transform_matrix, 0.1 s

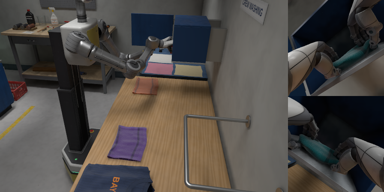R 731 208 1157, 63 16 -76, 75 14 65, 33, tips 15 26 134, 25 76 135, 7 75 135, -11 74 131. L 718 335 1157, 87 1 -49, -49 3 -87, 33, tips 15 -26 134, 25 -76 135, 7 -75 135, -11 -74 131. Base. Camera 718 -1504 1749, -13 85 -51, 99 15 1
right matrix: -0.208 0.750 0.627 0.731 0.978 0.140 0.156 0.208 0.029 0.646 -0.763 1.157; gripper: 0.033; thumb: 0.015 0.026 0.134; index: 0.025 0.076 0.135; middle: 0.007 0.075 0.135; ring: -0.011 0.074 0.131
left matrix: -0.003 -0.493 0.870 0.718 -0.999 0.031 0.014 0.335 -0.034 -0.869 -0.493 1.157; gripper: 0.033; thumb: 0.015 -0.026 0.134; index: 0.025 -0.076 0.135; middle: 0.007 -0.075 0.135; ring: -0.011 -0.074 0.131
base: 0.000 0.000 0.000

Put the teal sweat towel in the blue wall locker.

right matrix: -0.208 0.750 0.628 0.732 0.978 0.140 0.156 0.208 0.029 0.646 -0.763 1.159; gripper: 0.031; thumb: 0.014 0.027 0.134; index: 0.025 0.074 0.135; middle: 0.007 0.074 0.135
left matrix: -0.003 -0.493 0.870 0.719 -0.999 0.031 0.014 0.334 -0.034 -0.869 -0.493 1.159; gripper: 0.029; thumb: 0.016 -0.032 0.134; index: 0.025 -0.077 0.135; middle: 0.007 -0.076 0.135; ring: -0.011 -0.072 0.131
